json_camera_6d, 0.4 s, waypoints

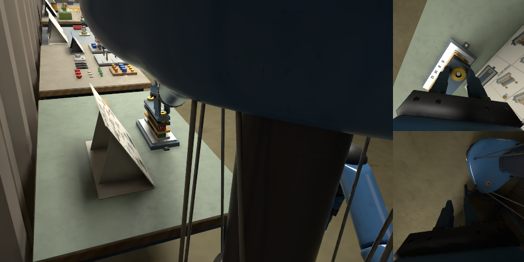R 362 253 909, -6 84 55, -59 41 -69, 26. L -144 -80 1358, -6 90 44, -67 29 -68, 42. Base. Camera 691, 5 -89 -44
{"right": {"position": [0.362, 0.253, 0.909], "rotation": [0.805, 0.361, -0.470, -0.590, 0.414, -0.693], "gripper": 0.026}, "left": {"position": [-0.144, -0.080, 1.358], "rotation": [0.740, 0.334, -0.584, -0.671, 0.294, -0.681], "gripper": 0.042}, "base": [0.000, 0.000, 0.000]}

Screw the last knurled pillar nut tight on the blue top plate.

{"right": {"position": [0.362, 0.253, 0.911], "rotation": [0.806, 0.360, -0.471, -0.590, 0.414, -0.693], "gripper": 0.026}, "left": {"position": [-0.144, -0.080, 1.359], "rotation": [0.988, -0.017, 0.155, 0.147, 0.442, -0.885], "gripper": 0.042}, "base": [0.000, 0.000, 0.000]}
